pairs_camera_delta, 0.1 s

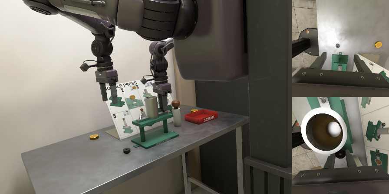R 87 50 1098, 11 97 20, -40 -14 91, 29. L -149 10 913, 11 97 20, -57 -10 81, 82. Base. Camera 421, -11 -97 -20

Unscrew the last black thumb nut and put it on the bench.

R: position x=+0 y=-1 z=+0 rotation rx=-3.3 ry=-28.2 rz=-5.8 grip=-14 | L: position x=+0 y=+0 z=+0 | base forward=+0 left=+0 turn_left=+0.0
